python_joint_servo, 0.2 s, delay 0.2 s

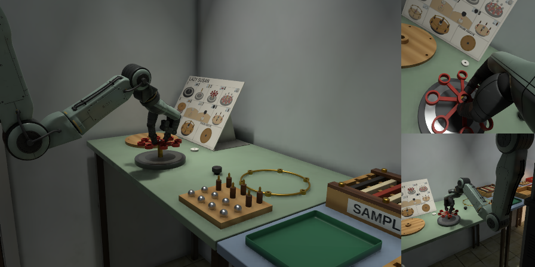R joints 3 5 117 12 -84 3, 583 46 86, 0 21 -98, 100 1 0, 14, tips 20 32 149, 21 75 151, 9 54 76, -13 52 68. Torso joints 610. Base. Camera -20 -947 380, 60 77 -23, 79 -62 1
arm.servo_j([0.057, 0.079, 2.039, 0.210, -1.474, 0.050])
arm.gripper.move(0.014)
arm.move_thumb(0.020, 0.032, 0.149)
arm.move_index(0.021, 0.075, 0.151)
arm.move_middle(0.009, 0.054, 0.076)
arm.move_ring(-0.013, 0.052, 0.068)
torso.move(0.610)
base.move(0.000, 0.000, 0.000)

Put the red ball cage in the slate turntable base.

arm.servo_j([0.055, 0.072, 2.026, 0.207, -1.455, 0.047])
arm.gripper.move(0.001)
arm.move_thumb(0.021, 0.047, 0.145)
arm.move_index(0.024, 0.059, 0.146)
arm.move_middle(0.008, 0.054, 0.076)
